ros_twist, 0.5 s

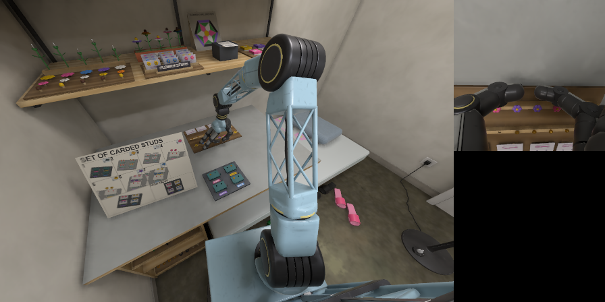R 732 68 831, -3 7 -100, -27 96 7, 14, tips 0 -20 158, 30 125 157, 0 17 160, -30 123 158. Base. Camera 19 186 1496, 67 -15 -72, -22 -98 0

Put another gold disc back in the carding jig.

twist: {linear: {x: 0.209, y: 0.025, z: -0.012}, angular: {x: -0.02, y: -0.01, z: 0.00}}
gripper: {position: 0.014}
thumb: {thumb_x: 0.000, thumb_y: 0.000, thumb_z: 0.000}
index: {index_x: 0.000, index_y: 0.000, index_z: 0.000}
middle: {middle_x: 0.000, middle_y: 0.000, middle_z: 0.000}
ring: {ring_x: 0.000, ring_y: 0.000, ring_z: 0.000}
cmd_vel: {linear: {x: 0.000, y: 0.000}, angular: {z: 0.000}}
